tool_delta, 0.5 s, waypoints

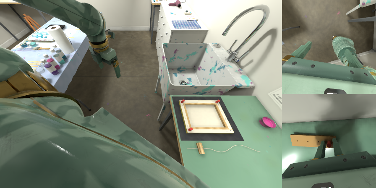R 734 530 -330, 17 99 2, 16 -1 -99, 25. L -160 334 364, 0 100 0, 82 0 -57, 110. Base. Head 35 57. Camera 560, 0 84 55, 100 0 0

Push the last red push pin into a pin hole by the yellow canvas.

R500500501500500500475 L500500500 B500500500
